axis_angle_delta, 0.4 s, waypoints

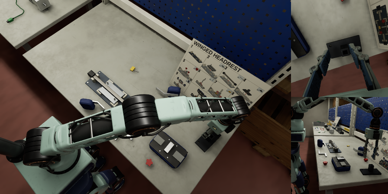R 553 -383 968, -1 2 -100, 99 -10 -1, 54. Base. Camera 165 -324 1830, 33 30 -90, 68 -73 0

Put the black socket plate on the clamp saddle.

position: 0.8 -2.9 0.0; rotation: -0.76 -0.65 -0.06 0.7
base: 0.0 0.0 0.0
